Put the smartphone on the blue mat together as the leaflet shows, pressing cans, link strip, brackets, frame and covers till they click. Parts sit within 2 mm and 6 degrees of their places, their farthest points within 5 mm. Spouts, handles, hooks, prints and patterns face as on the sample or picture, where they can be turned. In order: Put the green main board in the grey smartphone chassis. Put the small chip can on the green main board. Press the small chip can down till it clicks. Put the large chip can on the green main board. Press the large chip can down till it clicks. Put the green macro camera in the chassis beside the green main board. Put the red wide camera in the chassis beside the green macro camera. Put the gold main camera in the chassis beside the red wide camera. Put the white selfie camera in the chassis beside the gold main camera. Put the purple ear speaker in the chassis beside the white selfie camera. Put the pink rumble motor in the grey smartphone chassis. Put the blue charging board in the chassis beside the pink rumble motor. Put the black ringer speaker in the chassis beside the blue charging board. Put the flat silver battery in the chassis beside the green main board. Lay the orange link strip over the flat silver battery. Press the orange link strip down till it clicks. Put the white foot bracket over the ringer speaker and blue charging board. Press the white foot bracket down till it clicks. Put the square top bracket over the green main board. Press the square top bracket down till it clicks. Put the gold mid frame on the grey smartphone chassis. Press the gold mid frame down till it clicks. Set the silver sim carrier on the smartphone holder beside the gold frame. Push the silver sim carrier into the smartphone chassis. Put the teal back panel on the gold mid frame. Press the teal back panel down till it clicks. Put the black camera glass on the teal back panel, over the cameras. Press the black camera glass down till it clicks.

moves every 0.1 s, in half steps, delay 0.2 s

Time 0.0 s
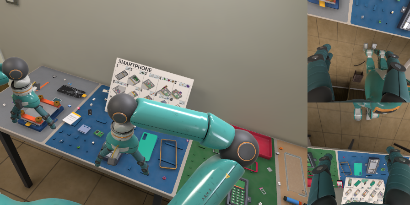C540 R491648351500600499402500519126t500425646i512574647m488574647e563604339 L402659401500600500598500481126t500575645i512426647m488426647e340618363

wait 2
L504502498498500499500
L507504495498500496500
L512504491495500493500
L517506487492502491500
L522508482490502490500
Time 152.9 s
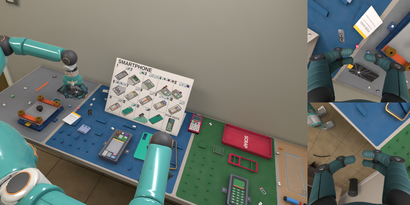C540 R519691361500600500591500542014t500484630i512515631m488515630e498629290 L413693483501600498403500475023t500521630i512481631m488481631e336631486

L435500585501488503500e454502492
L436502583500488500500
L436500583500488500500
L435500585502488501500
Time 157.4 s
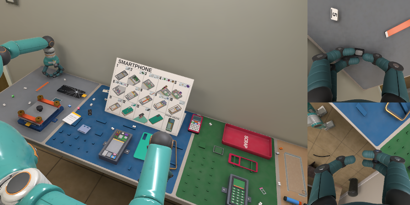C540 R519691361500600500591500542014t500484630i512515631m488515630e498629290 L361715555500600500420500440010t500517630i512484631m488496630e332646488

L500484500
L500482500
L502482501
hold
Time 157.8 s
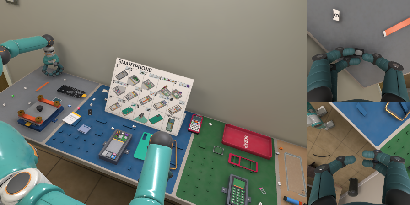C540 R519691361500600500591500542014t500484630i512515631m488515630e498629290 L361712555500600500420500440009t500516630i512484631m488497629e331644487

L500498500
hold
hold
L500482500
L501462498
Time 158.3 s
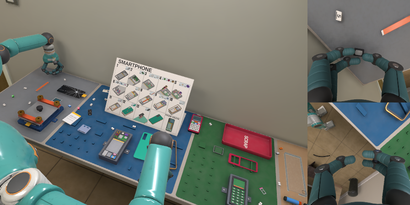C540 R519691361500600500591500542014t500484630i512515631m488515630e498629290 L361710556500600500420500440009t500516630i512484631m488497629e331644487

L507434492
L515418481
L533434454500494500500
L550462429500488500500
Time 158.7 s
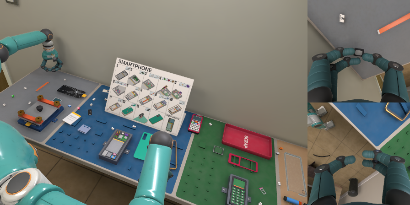C540 R519691361500600500591500542014t500484630i512515631m488515630e498629290 L362700554500600500420500440009t500516630i512484631m488497629e330639486

L558484418500486500500e467474486
L560496415500488500500e478480490
L562502411498488499500e485490494
L561500413498488499500e495492497
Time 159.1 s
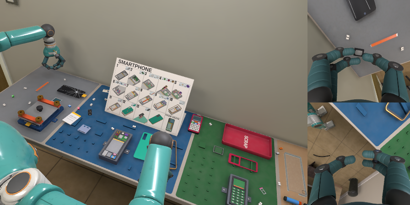C540 R519691361500600500591500543014t500484630i512515631m488515630e498630290 L373692539500600500425500433009t500516630i512484631m488497629e322633483

L563500414498488499500e505488499
L563502414500488500500e509494501
L561500413500488500500e517494503
L561500413498488499500
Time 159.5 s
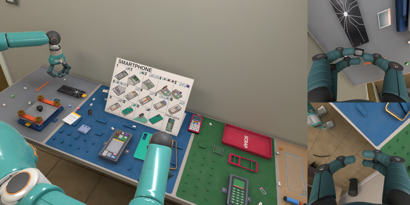C540 R519691361500600500591500542014t500484630i512515631m488515630e498629290 L387692519500600500432500427009t500516630i512484631m488497629e322631483

L564500412498486499500
L563500414498486499500
L561500413498488499500
L561500413498488499500e550492506
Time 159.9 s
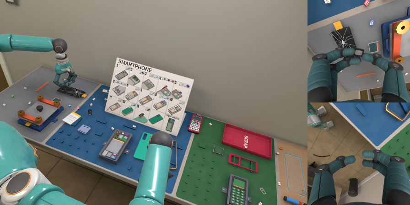C540 R519691361500600500591500542014t500484630i512515631m488515630e498629290 L403692498500600499440500420009t500516630i512484631m488497629e329630484

L561500413500488500500e558488503
L563498414500488500500e566488501
L563500414498488499500e567492499
L561500413499488497500e573488493
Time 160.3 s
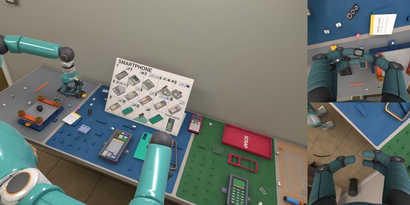C540 R519690361500600500591500542014t500484630i512515631m488515630e498629290 L415692480500600499446499416009t500516630i512484631m488497629e342628485

L561500413501488498500
L561498413500488500500
L561500413498488499500
L561500413498488499500
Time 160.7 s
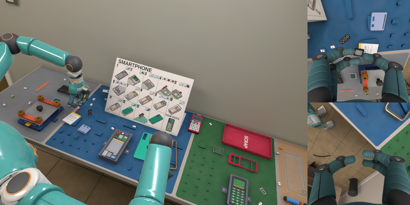C540 R519691361500600500591500542014t500484630i512515631m488515630e498629290 L429692461500600499454500411009t500516630i512484631m488497629e360626483

L564500412498488499500t500497499i500506497e587488465
L564500412499488497500
L561498413501488498500
L561500413500488500500
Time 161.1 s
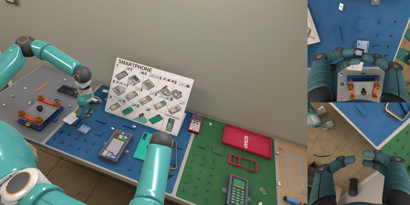C540 R519691361500600500591500542014t500484630i512515631m488515630e498629290 L443692442500600498463499407009t500516630i512484631m488497629e379624476

L561500413498488499500
L561500413498488499500e573496438
L561502413499488497500
L558510418501488498500
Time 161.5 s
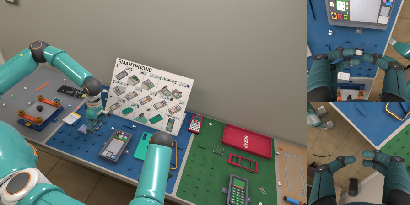C540 R519691361500600500591500542014t500484630i512515631m488515630e498629290 L456692422500600498472498404009t500517630i512484631m488497629e397624464

L545540434500490500500
L532564452
L516562477499498497500
L506544494e509520496
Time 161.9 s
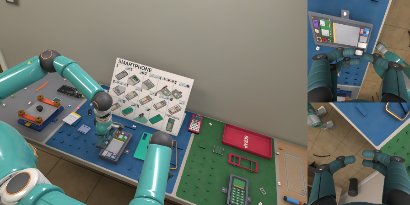C540 R519691361500600500591500542014t500484630i512515631m488515630e498629290 L468700405500600498480498402009t500517630i512484631m488497629e410629451

L500524500e503508499
hold
hold
hold
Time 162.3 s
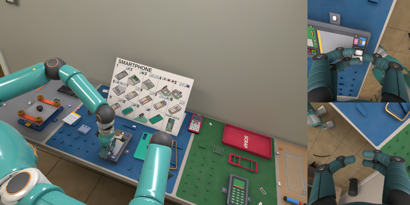C540 R519691361500600500591500542014t500484630i512515631m488515630e498630290 L469706404501600498480499402009t500517630i512484631m488497629e411632451

L498500503500502504500
L498502503499504509500
L499506502
L500508500501502503500
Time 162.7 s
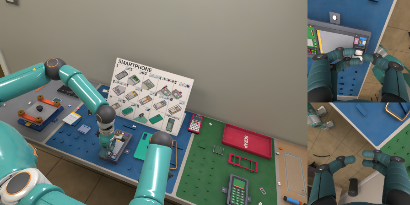C540 R519690361500600500591500542014t500484630i512515631m488515630e498630290 L469706405498600498479498402009t500517630i512484631m488497629e412633450

L500508500
L500506500
L500504500
hold
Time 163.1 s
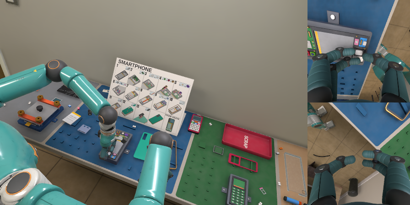C540 R519690361500600500591500542014t500484630i512515631m488515630e498630290 L469707405497600498478498402009t500517630i512484631m488497629e412634450

hold
hold
Lt500498499i500503499
Lt500501500i500501500
Lt500502500i500498500m500498500
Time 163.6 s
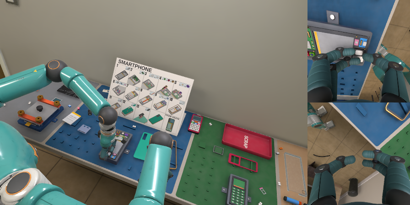C540 R519691361500600500591500542014t500484630i512515631m488515630e498630290 L469708405497600498478498402009t500517630i512484631m488497629e412634450

Lt500503500i500497500m500497500
Lt500506500i500493500m500490501
Lt500502499i500497500m500486501
Li500500499
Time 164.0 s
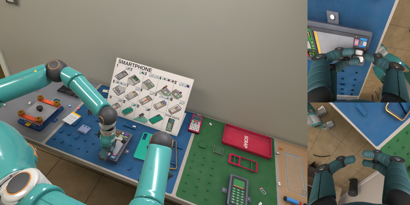C540 R519691361500600500591500542014t500484630i512515631m488515630e498630290 L469708405497600498478498402015t500520630i512481631m488494629e412634450

hold
Lt500499500
Lt500499500i500501500
L500498500
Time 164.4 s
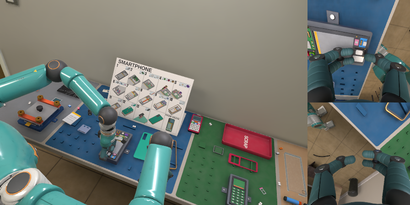C540 R519691361500600500591500542014t500484630i512515631m488515630e498630290 L469708405497600498478498402022t500520630i512481630m488482630e412634450

L500494500
L500490500
L500486500
L500486500
hold
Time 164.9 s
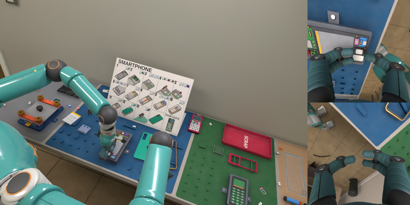C540 R519691361500600500591500542014t500484630i512515631m488515630e498630290 L469706405497600498478498402021t500520629i512481630m488482630e412633450

hold
hold
Rt500497503i500502502m500502503
Rt500485512i500514511m500515512
Rt500466517i500535517m500536518
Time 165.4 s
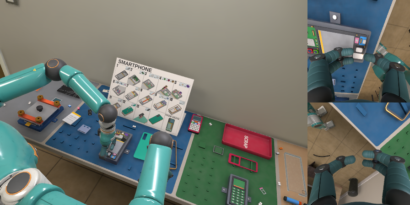C540 R519691361500600500591500542015t500484630i512516631m488515631e498630290 L469705405497600498478498402021t500520629i512481630m488482630e412632450

Rt500452513i500548513m500548513
Rt500457504i500543504m500543504
Rt500472498i500527498m500527498
hold
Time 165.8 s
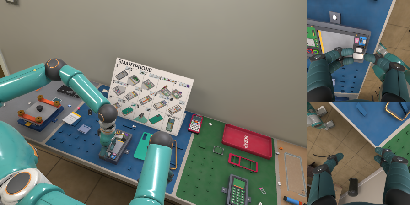C540 R519691361500600500591500542107t500438648i512562649m488562649e498630290 L469705405497600498478498402021t500520629i512482630m488482630e412632450

hold
hold
Rt500504500i500496500m500497500 L500484500
R497500501t500513500i500488500m500488500 L498464503
R487500511500492500500i500488500m500488500 L485444519
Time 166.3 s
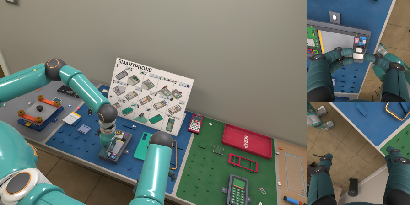C540 R519691361500600500591500542126t500425645i512573646m488574647e498630290 L469705405497600498478498402021t500520629i512481630m488482630e412632450

R473502526500484500500t500510500i500489500m500489500 L467438537e462458534
R453504547500472500500t500507500i500489500m500489500 L448456558e446466554
R434504563500460500500t500505500i500488500m500489500 L435480573e433480568
R424504572500454500500t500505500i500488500m500489500 L431494580499502502500e428490569
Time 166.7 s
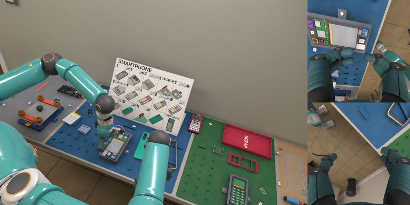C540 R513691366500600500585500553100t500440646i512557647m488558647e500629294 L462692412497600499478498402021t500520629i512482630m488482630e404624457

R423504574500454500500t500506500i500488500m500489500 L431498580e424494565
R421506573500454500500t500507500i500495500m500490500e520482578 L429498579e418496559
R422506571500454500500t500508500i500495500m500496500e516484585 L430498578500502500500e415498552
R423504574500454500500t500509500i500497500m500497500e513486590 L430496578
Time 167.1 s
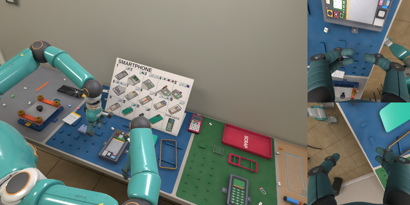C540 R499692380500600500564500577082t500446646i512545647m488546647e505626309 L448692428497600498477497403021t500520629i512482630m488482630e386623472

R423506574499454502500t500499500i500499500m500499500e508488595 L429498579501502503500
R423506574501454503500t500501500i500496500m500495500 L431498580
R422506571502454501500t500501500i500499500m500499500 L432498578
R421506573502454501500t500505500 L430496578
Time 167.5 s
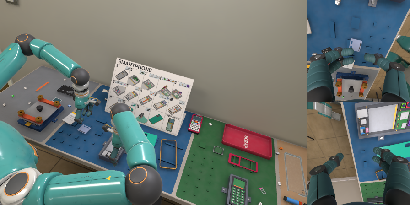C540 R482693396500600499534501594073t500452646i512542647m488542647e506623330 L433691445497600498476498403021t500520629i512482630m488482630e366623481

R423506574500454500500t500505500e481496602 L430498578499502502500
R423504574500454500500t500499500 L429498579
R422504571500454500500t500502500i500497500m500497500 L429498579
R422506571502454501500i500501500m500500499 L430496578502502501500
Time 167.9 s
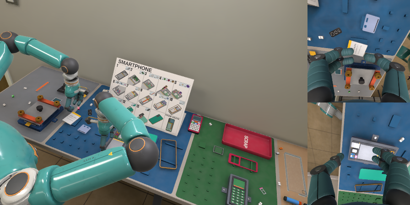C540 R464694413500600499498501600068t500456646i512541647m488541647e502623353 L417690462497600498475497403021t500520629i512482630m488482630e345625484

R423506574502454501500t500504500i500498500m500498500e454508591 L430496578e420504491
R424506572502454501500t500502500i500501500m500501500e447506587 L430496578e425502487
R424504572503454499500 L430496578500502500500
R423504574503454499500 L429498579
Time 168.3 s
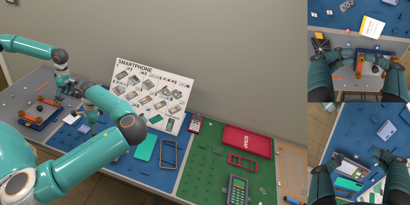C540 R445696431500600499460501591065t500458646i512540647m488540647e491625374 L400689482497600498474498404021t500520629i512482630m488482630e327627483

R423506574500454500500m500501500 L430498578
R421506573500454500500e424520572 L433498577
R422506571502454501500e420514563 L436498572499502502500
R426514568502452501500 L450498554
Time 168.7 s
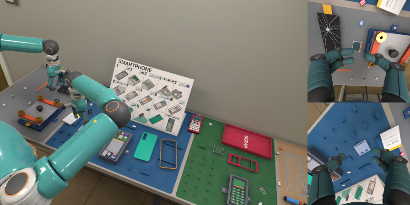C540 R430697445500600499433501575065t500458646i512540647m488540647e476629391 L386689497497600498473498404021t500520629i512482630m488482630e314629479

R436522563503456499500 L469498533
R461530540503474499500 L486498517
R484532516 L497500505502500501500
R497520505
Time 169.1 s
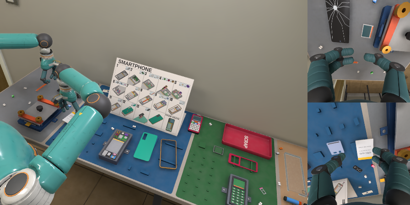C540 R415700459500600499413500549065t500458646i512540647m488541647e460635401 L377689507497600498472497404021t500520629i512482630m488482630e310630478

hold
hold
hold
R501510503
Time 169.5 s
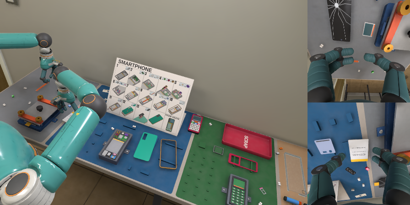C540 R414704460500600500412500548065t500458646i512540647m488541647e459637402 L377689508497600498472498404021t500520629i512482630m488482630e310630478

R502520508
R502526508
R501528505
R501522503
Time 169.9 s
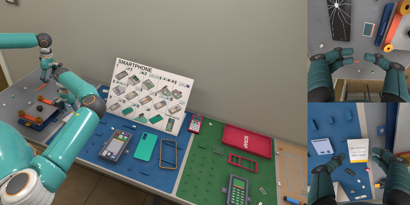C540 R414707461500600500412500548065t500458646i512540647m488541647e459639403 L377689508496600498472498404021t500520629i512482630m488482630e310630478

R499516502
hold
R500502500
hold
